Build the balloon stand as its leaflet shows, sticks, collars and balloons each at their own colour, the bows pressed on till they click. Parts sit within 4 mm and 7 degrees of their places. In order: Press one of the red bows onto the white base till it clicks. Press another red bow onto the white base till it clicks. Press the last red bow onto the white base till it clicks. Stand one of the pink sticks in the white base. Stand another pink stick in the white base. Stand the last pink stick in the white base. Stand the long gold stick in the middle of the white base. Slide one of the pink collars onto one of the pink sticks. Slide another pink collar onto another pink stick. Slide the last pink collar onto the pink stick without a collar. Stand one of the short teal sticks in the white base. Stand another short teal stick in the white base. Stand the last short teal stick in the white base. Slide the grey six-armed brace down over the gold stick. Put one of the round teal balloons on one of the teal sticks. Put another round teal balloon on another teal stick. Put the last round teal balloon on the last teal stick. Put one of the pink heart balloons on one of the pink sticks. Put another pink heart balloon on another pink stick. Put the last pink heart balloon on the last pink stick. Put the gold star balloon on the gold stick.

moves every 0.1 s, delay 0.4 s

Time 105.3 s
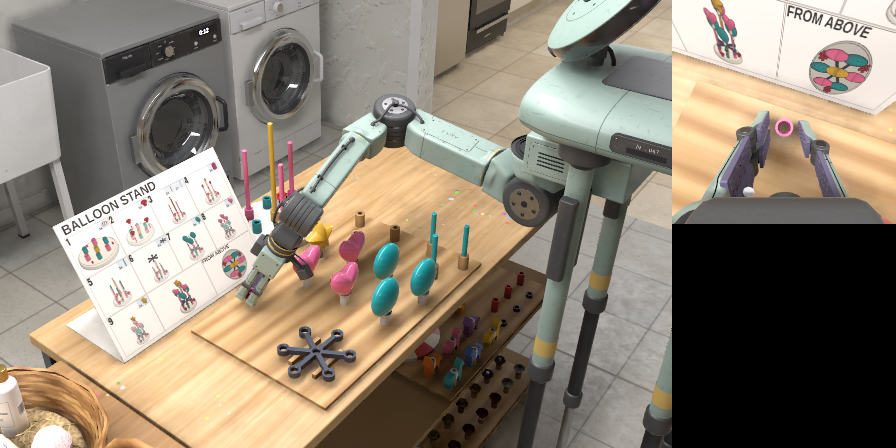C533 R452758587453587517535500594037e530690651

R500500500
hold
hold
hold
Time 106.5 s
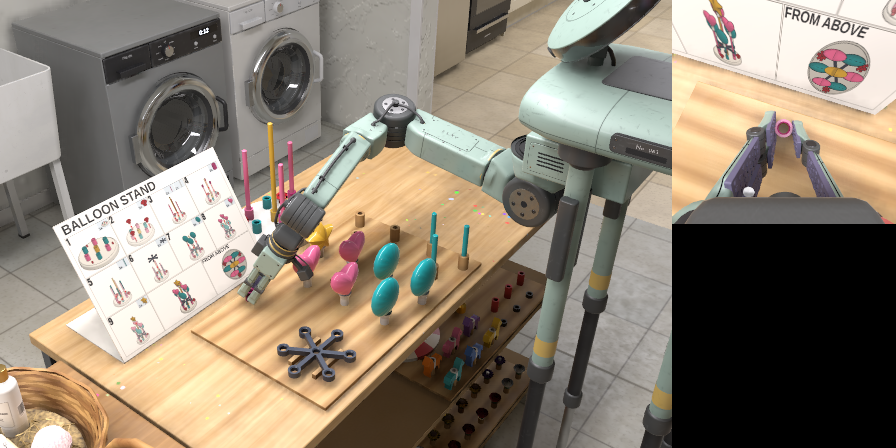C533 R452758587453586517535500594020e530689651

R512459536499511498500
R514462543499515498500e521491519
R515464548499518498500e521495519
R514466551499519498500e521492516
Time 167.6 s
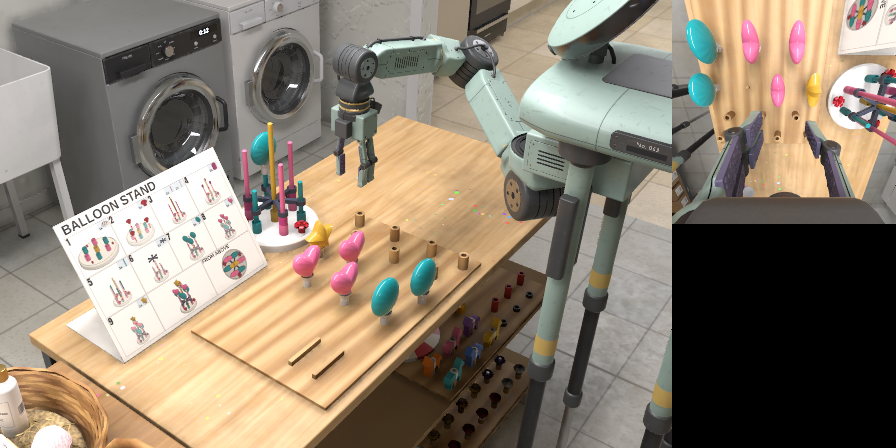C533 R509706614499600501421499562055e572665674

R514522444e455510474
R513524450e460510474
R510526461e469509478
R508527472e473517483
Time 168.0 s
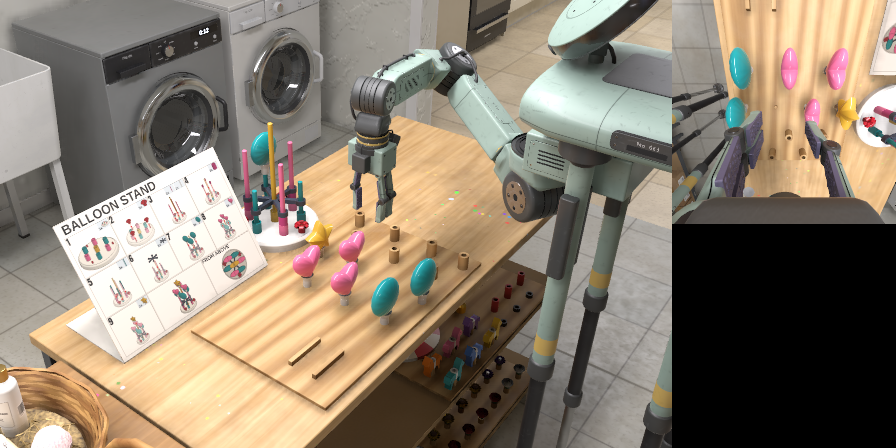C533 R517713590499600501421499562055e556668667

R505526481e477524490
R502523490e486520496
R500515497
R501507499
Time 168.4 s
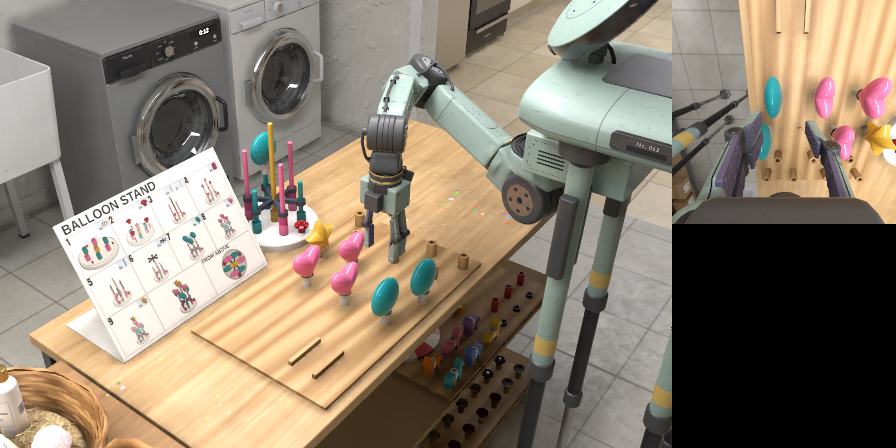C533 R522723571500600501421499562055e541672657

hold
R500500500
hold
R499509500
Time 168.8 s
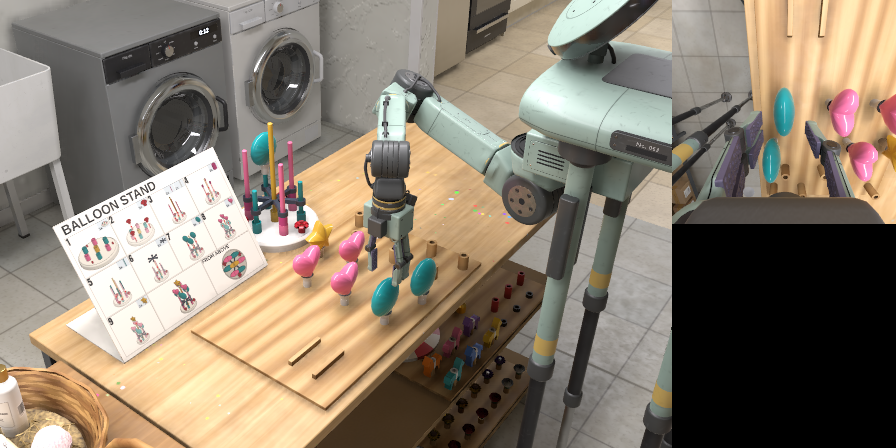C533 R523731567500600500421500562055e537677656

R499525500
R499534500
R499532501
R500525500
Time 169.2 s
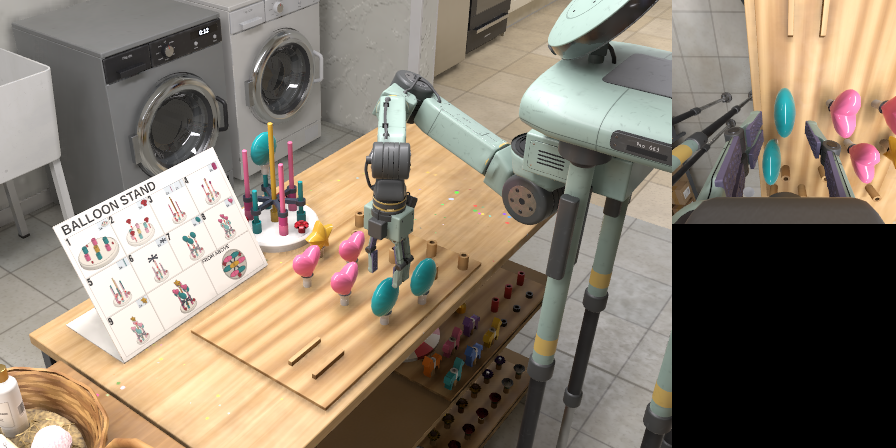C533 R522732567500600500421500562055e537678656

R501518500
R500511500e500502501
R500505500
hold
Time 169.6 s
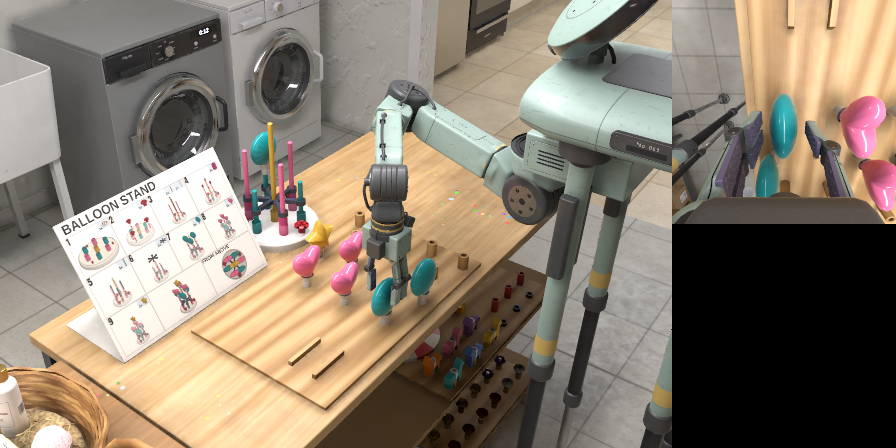C533 R522745567500600500421500561055e535684657

hold
R500499500500500499460
R500499500500500499460
R500500500500500500460
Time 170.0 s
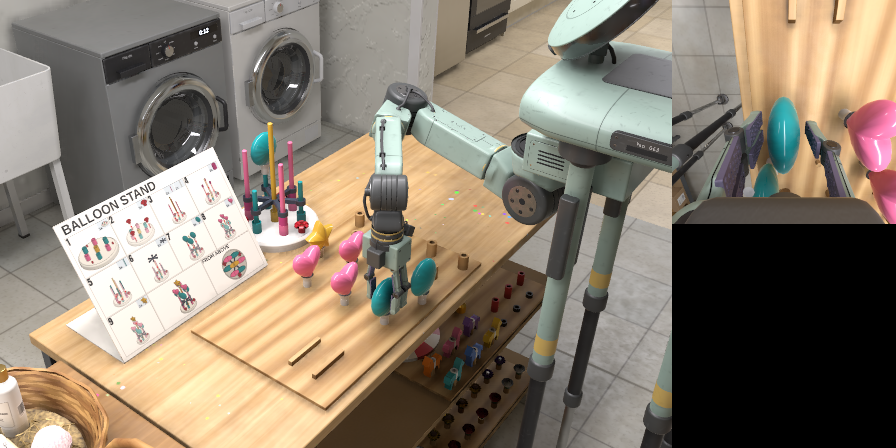C533 R522748567500600500421500561055e535685657

R500500500500500500460
R500500500500500500460
R500500500500500500464
hold
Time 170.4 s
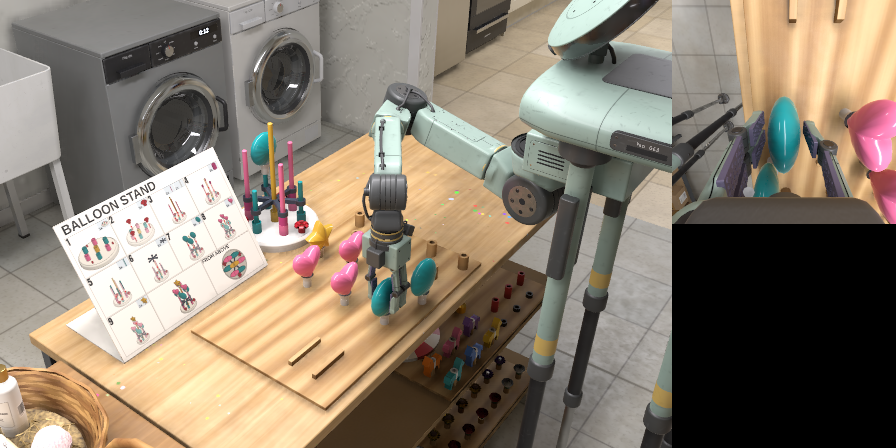C533 R522748567500600500421500561042e535685657

hold
hold
R500493500
R500483500
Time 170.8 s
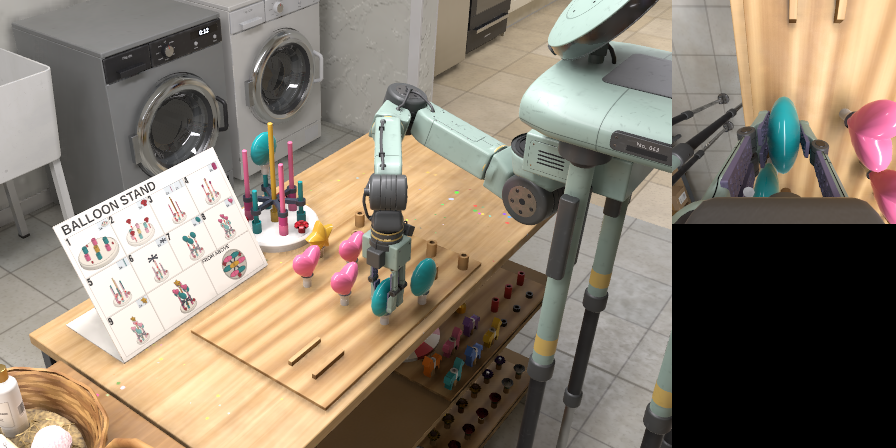C533 R522748567500600500421500561035e535685657

R499471501
R499462501
R490458506e508482501
R477457513e509484503
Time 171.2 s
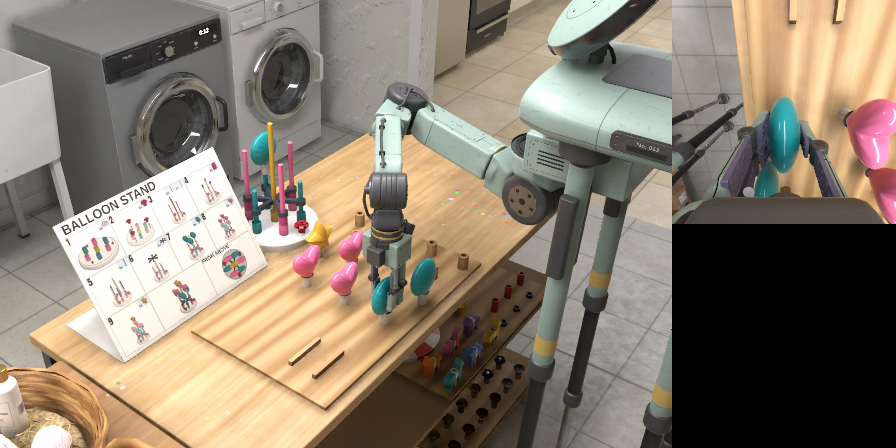C533 R522745567500600500421500561035e536684657

R463463521e509491506
R454472527e506498505
R449479530e503501503
R447483532e500501501
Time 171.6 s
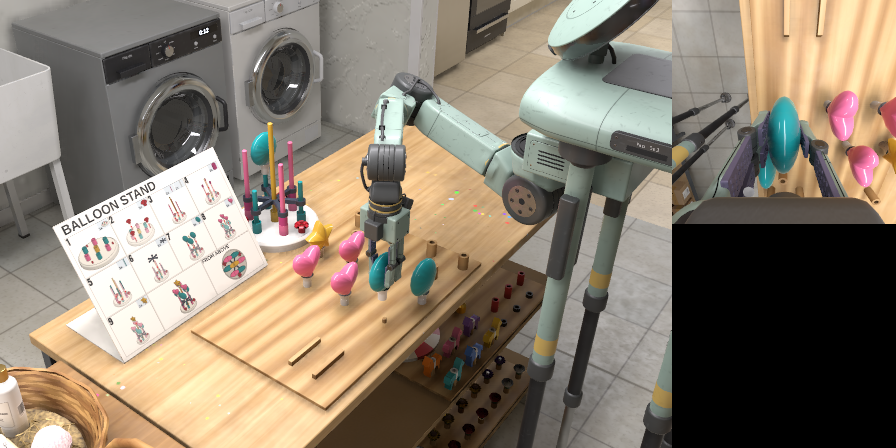C533 R518728570500600500421500561034e539677657

R448486534e499501500
R450488536e499500499
R452488539e499501499
R453487543e498498497
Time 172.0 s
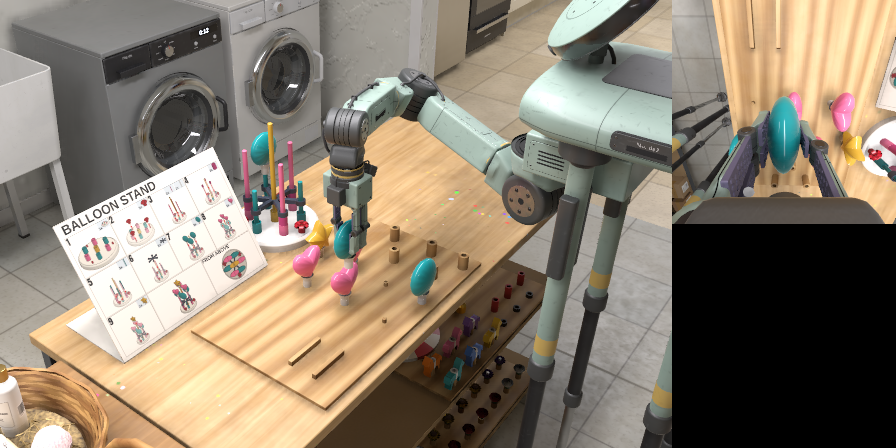C533 R498718581501600499421501561034e540677659

R456487547e499498498
R462488548e499497498
R466487550e500497498
R468487553e500497497
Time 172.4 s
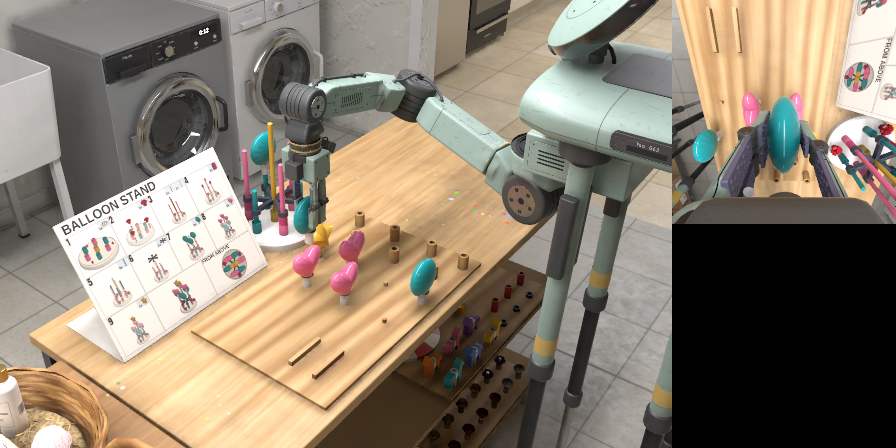C533 R478713597501600499421502561034e539678658

R471488556e499496496
R473490557e497495494
R476494554e495497492
R477499550e494499490
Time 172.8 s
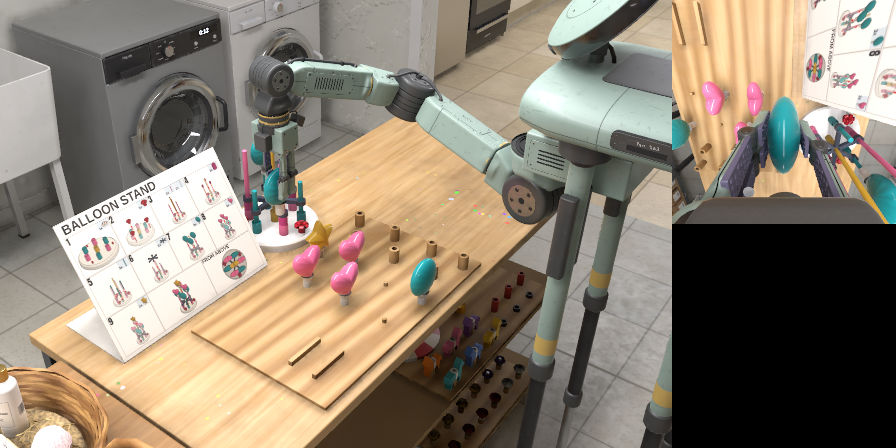C533 R464707617501600499421502561034e539677657

R482508540
R486515532
R491521519
R495522510501500501500
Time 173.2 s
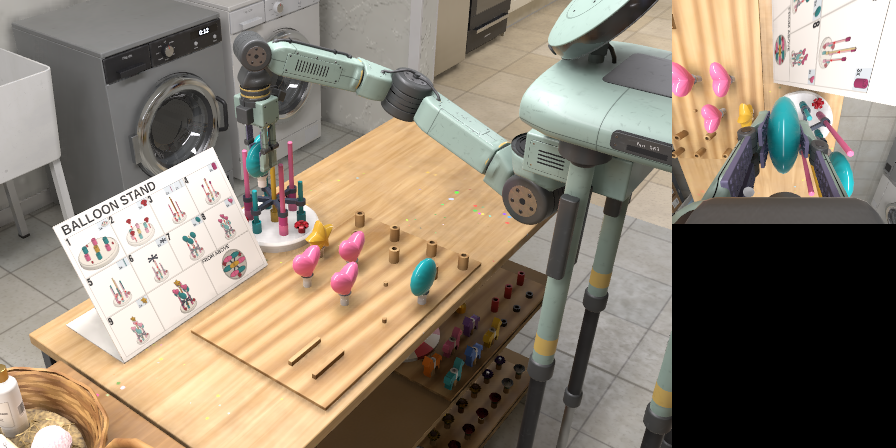C533 R454704639501600499421502561034e536675653

R498516503
hold
R500501500
hold
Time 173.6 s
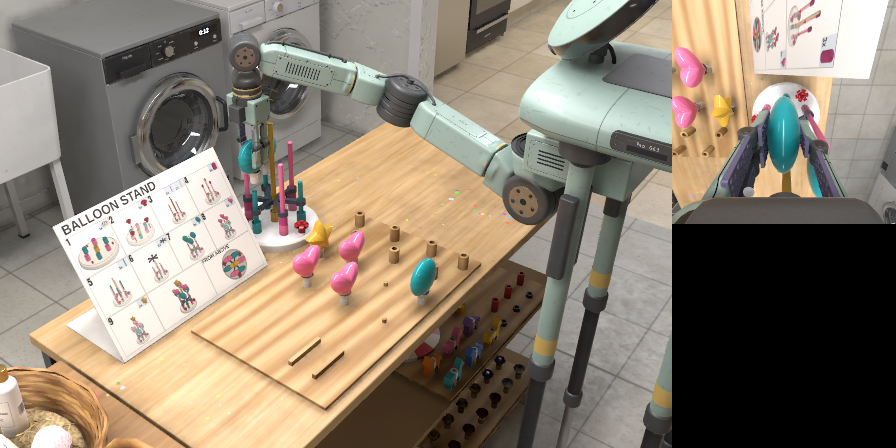C533 R449711648501600500421501561034e534679653

hold
R500502500
R500506501
R500509501
R500510501
R500510500
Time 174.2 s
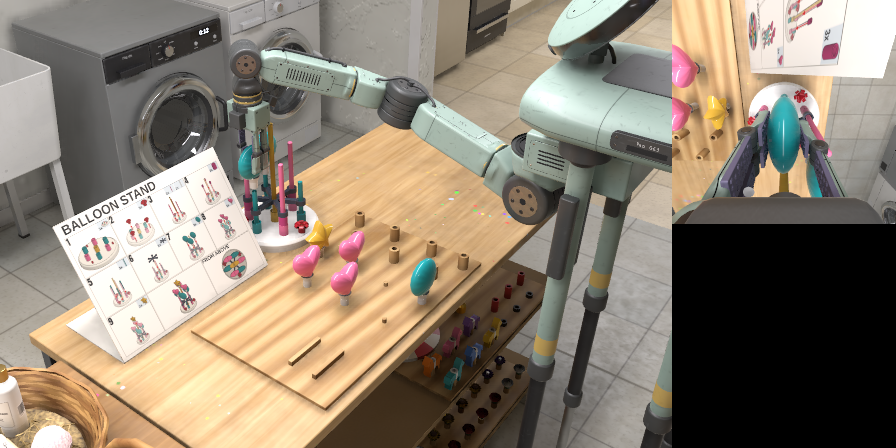C533 R449713649500600500421500561034e535680654

R500510500
R500508500
R500505500
hold
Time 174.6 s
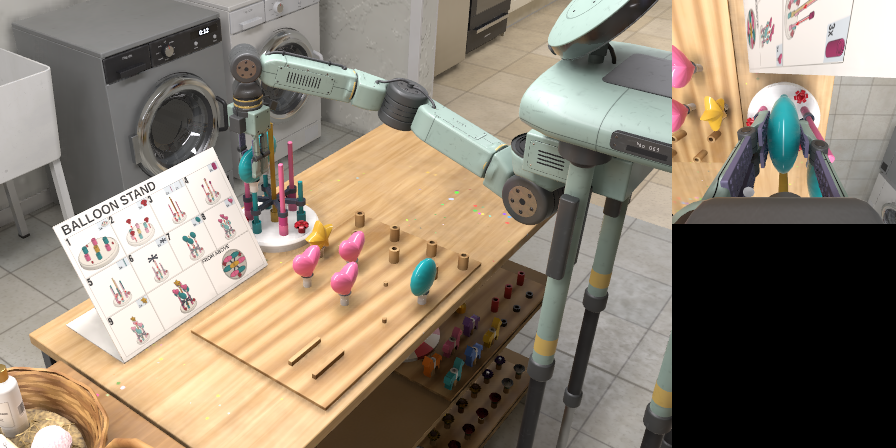C533 R449717649500600500421500561034e535682656

R500501500
hold
hold
R500501500500500500520
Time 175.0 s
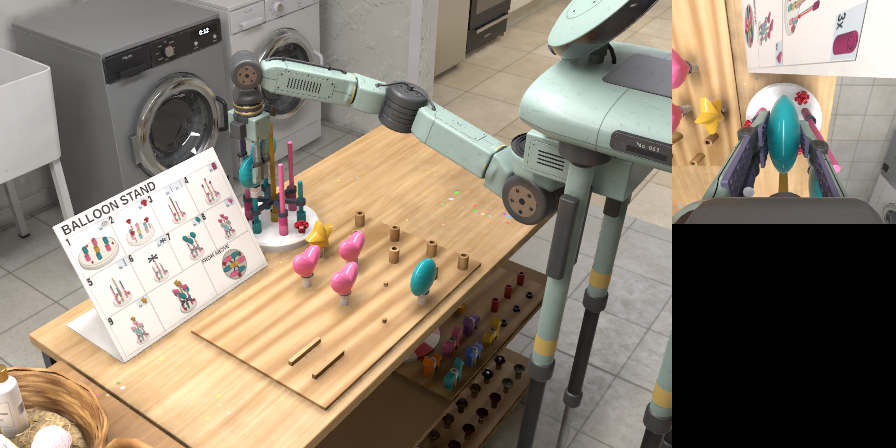C533 R449719649500600500421500561034e536684657

hold
hold
hold
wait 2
R500497500
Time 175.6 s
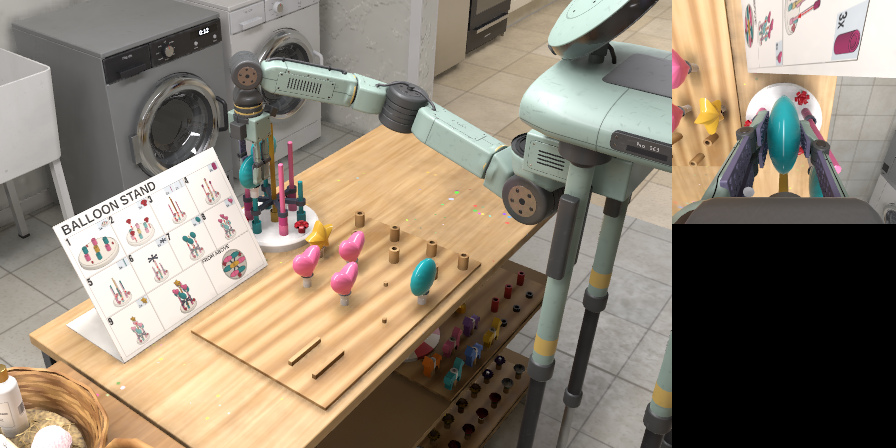C533 R449720649500600500421500561043e536684657

R500487500
R500474499e498484491
R502461498e498477487
R508457494e501475489
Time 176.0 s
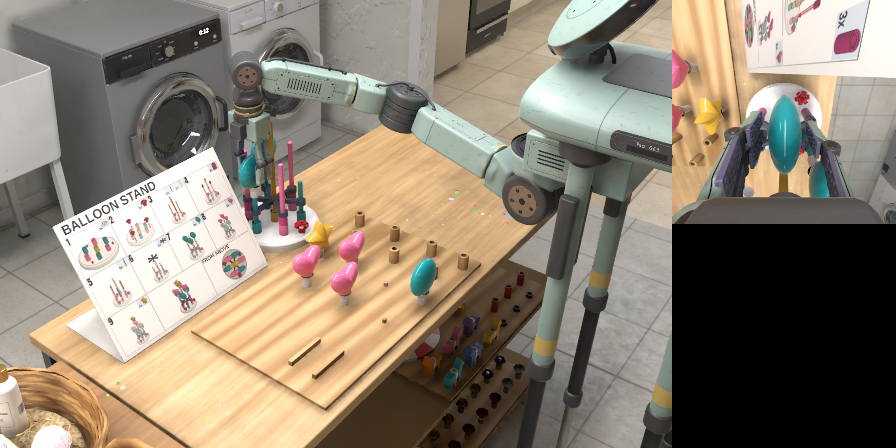C533 R449720649500600500421500561055e536684657

R525466482501500499500
R542478471502500498500
R553493465503500497500e531496529
R555504463504500496500e530494524
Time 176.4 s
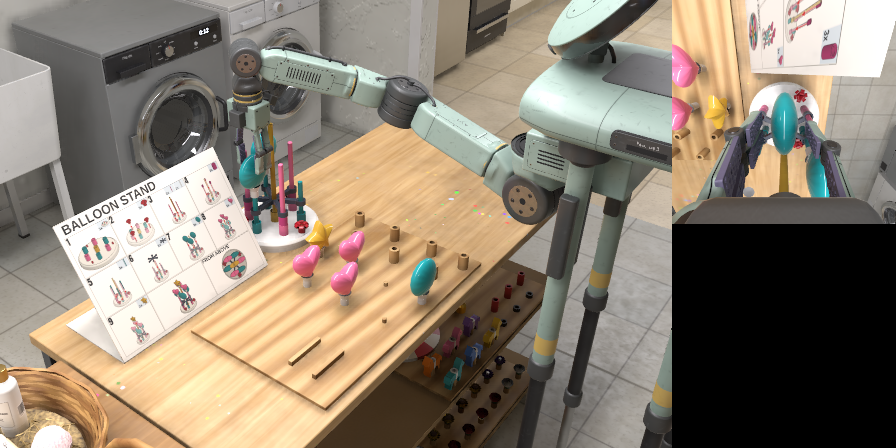C533 R450708648500600500421500561055e535676653

R555511462505500495500e529486517
R557513460505500495500e525485512
R557514460504501494500e520489509
R557514461504500494500e514493506
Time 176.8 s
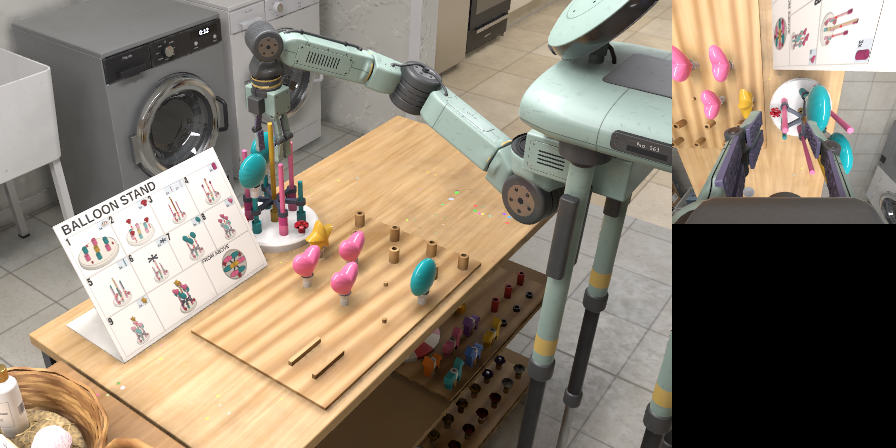C533 R467700637502600504421499561055e547672662

R555514462504500494500e509492502
R556513461505500494500e506492499
R557513461505501494500e498497497
R556513461504501495500e494497494
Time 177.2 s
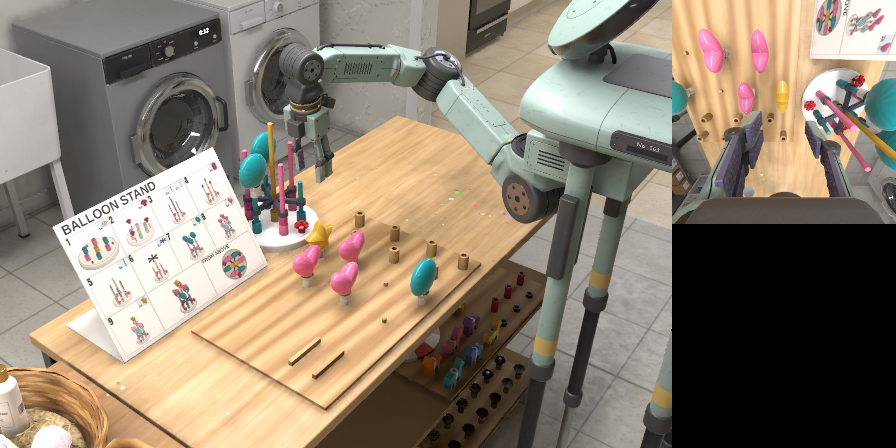C533 R490706621508599512421499562055e556667667

R555514461504500495500e493492490
R553515463504500495500e489491486
R549518466504500495500e483497485
R543521470503500496500e476509487
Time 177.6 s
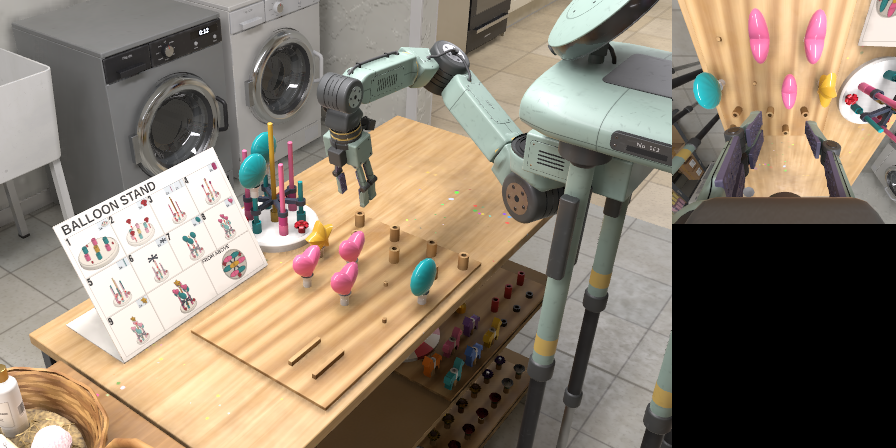C533 R513711605514597520421499562055e556664665

R534525476501500497500e474518489
R525525482500501498500e479515492
R515524489e487509495
R508520494e493507498
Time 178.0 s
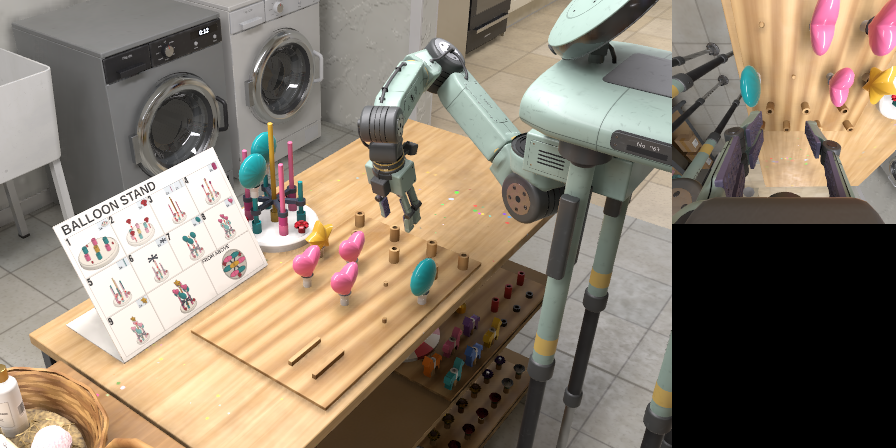C533 R534718591519595527421498561055e550662659

R503512498499500499500e497505500
hold
hold
hold
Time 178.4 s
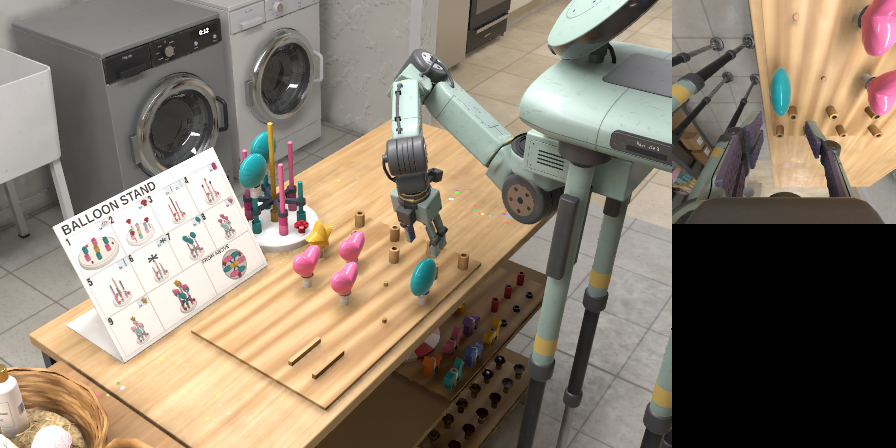C533 R543728584521594528421499562055e544667656

R499517499
R498534499
R498540500499499500500
R499533500
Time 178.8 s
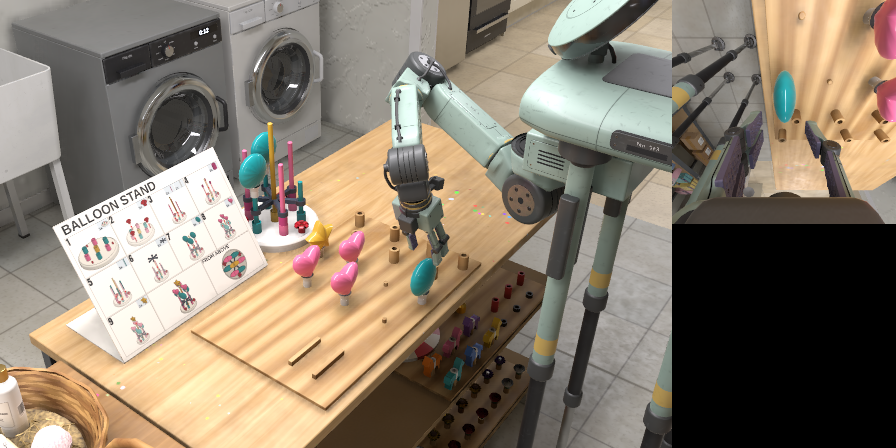C533 R544730584521594527421500562055e543667657

R501525500
R500517500
R500509500
Re501497499
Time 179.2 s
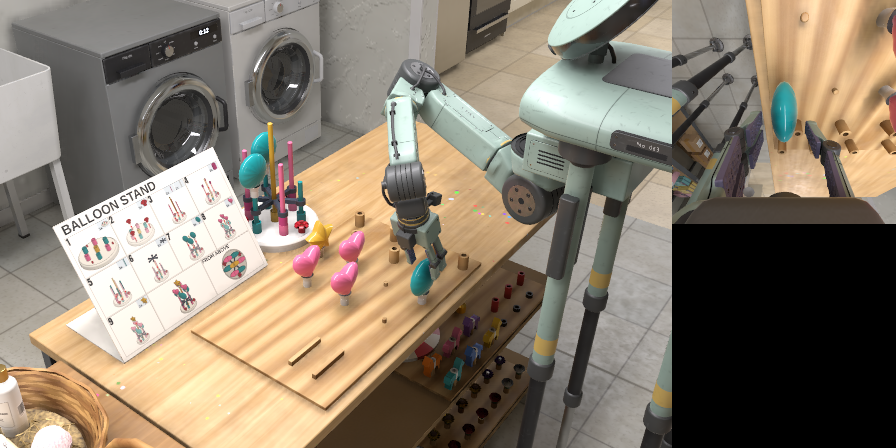C533 R543742584521594527421501561055e539674657

hold
hold
R500500500500500500460
R500500500500500500460
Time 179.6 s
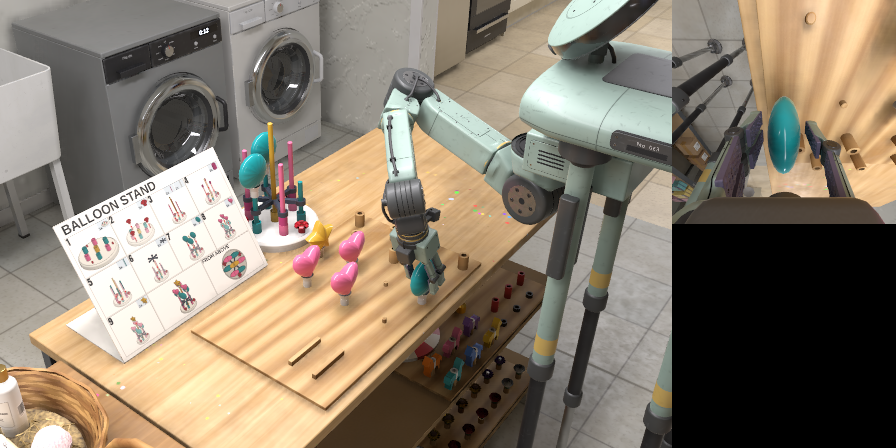C533 R543748584521594526421501561055e538676656

R500500500500500500460
R500500500500500500460
R500500500500501500461
hold
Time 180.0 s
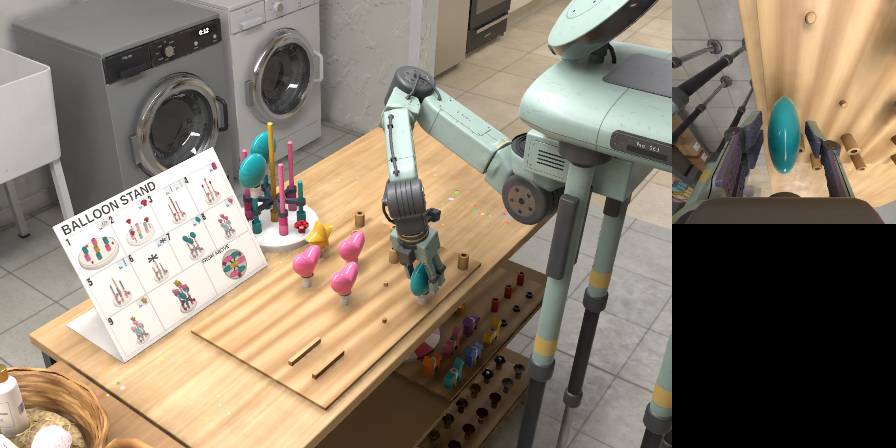C533 R543748584521594527421500561051e539675656

R500500500500500500500
hold
R500498500
R500489500
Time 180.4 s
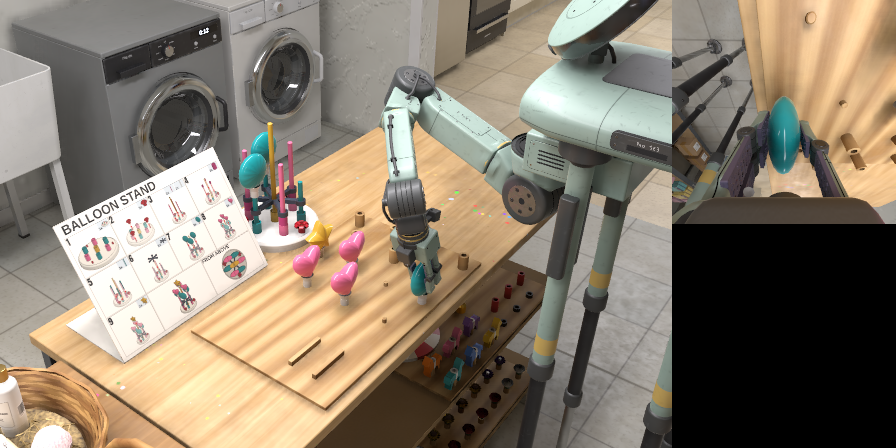C533 R543748584521594526421500562035e539675656

R499477501
R493467507
R487463515
R476464527
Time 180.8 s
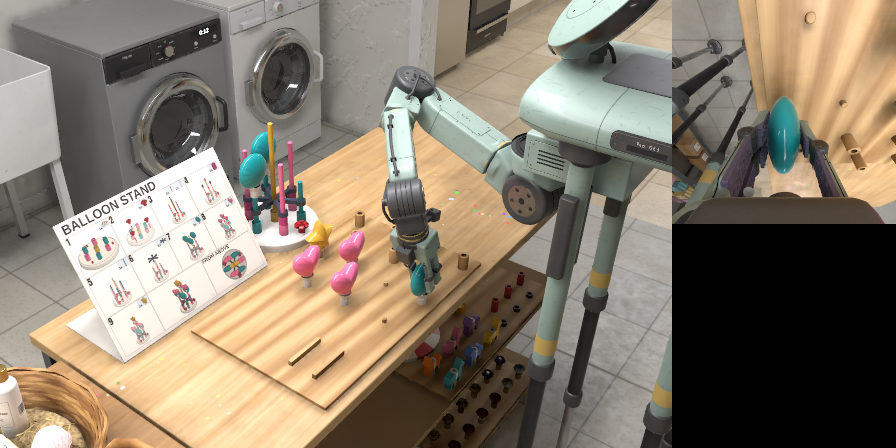C533 R543748584521594526421500561035e539675656

R467467537e526497520
R461472544e525500520
R458477547e520503516
R457480548e521493511
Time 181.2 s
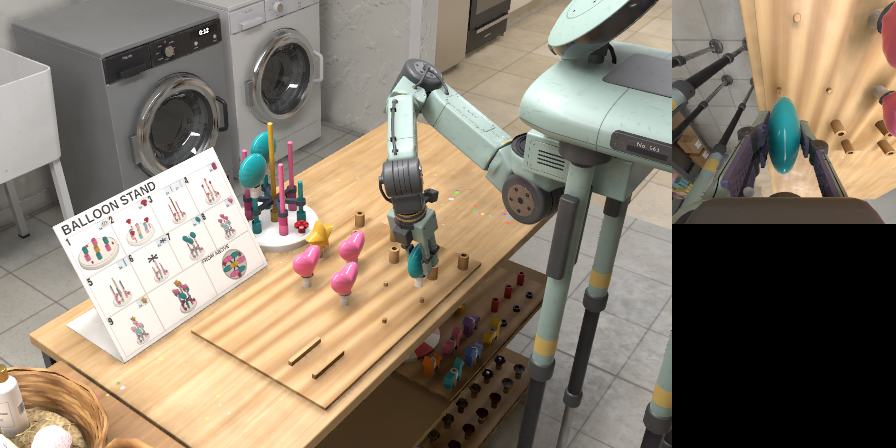C533 R540734588521594526421501561034e546671662

R458482548e519486505
R457481548e513490503
R457481548e504499502
R456481549e501497499
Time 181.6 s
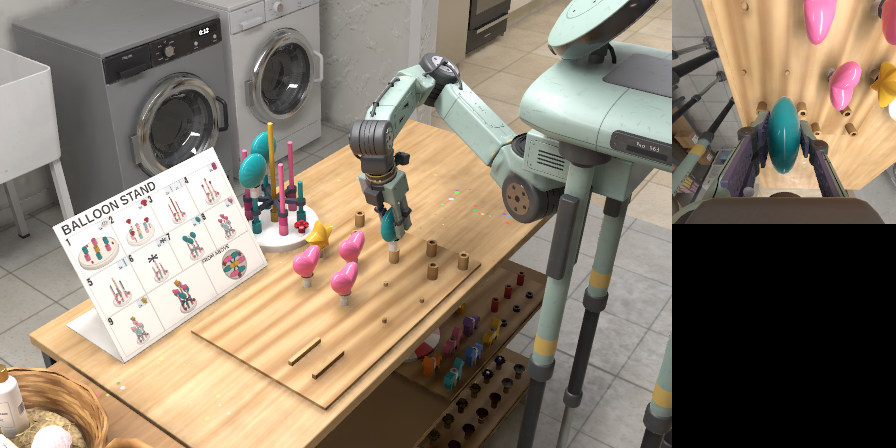C533 R524723606522594525421502562034e556671669

R457482549e499490494
R457482548e496487490
R458484547e492489489
R460488545e488493488
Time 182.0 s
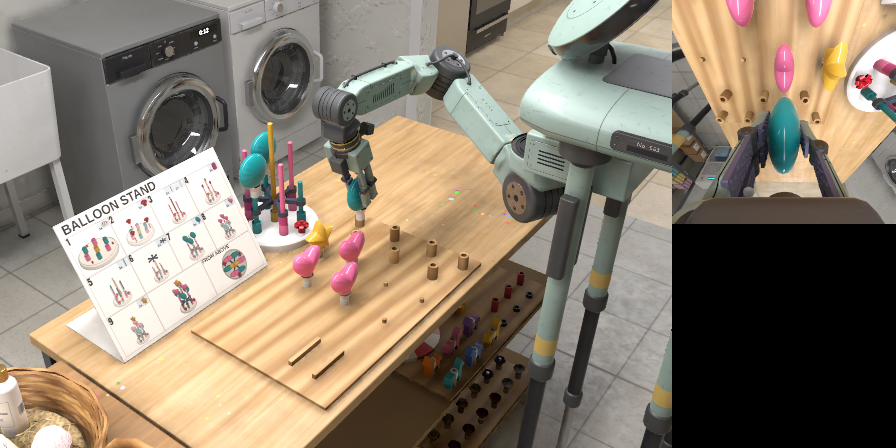C533 R506715625522594525421502562034e559669670

R463493542e485499489
R469501535e485505492
R475509529502500501500e486508495
R483516519
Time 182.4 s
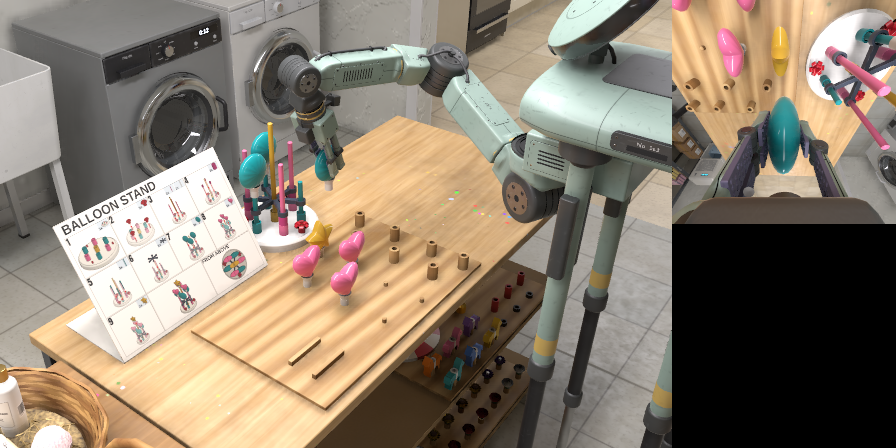C533 R489708644522594525421502562034e555665665

R491518509
R497512504
hold
hold
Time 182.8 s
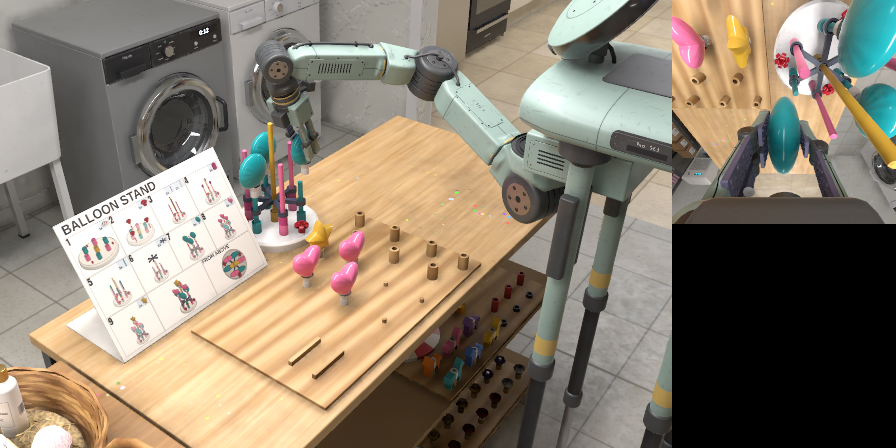C533 R477709657522594526422501562034e550668663

hold
R499504500
R499508501
R500510501
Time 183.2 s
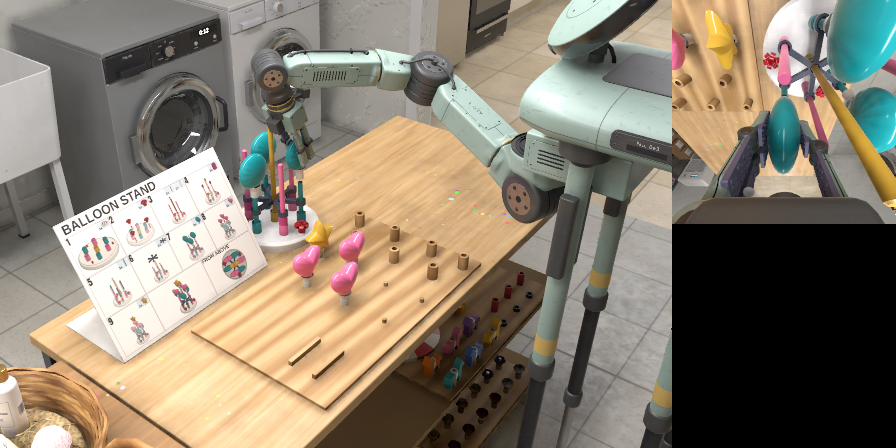C533 R476713659521594527421500562034e549670663

R500510501
R500509500
R500509500
R500507500
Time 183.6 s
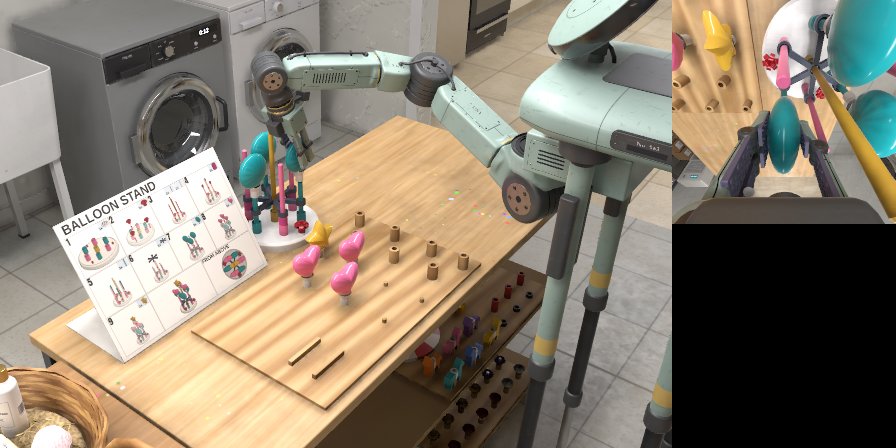C533 R475716659521594527421500562034e549671664

R500504500
R500502500
R500501500
hold
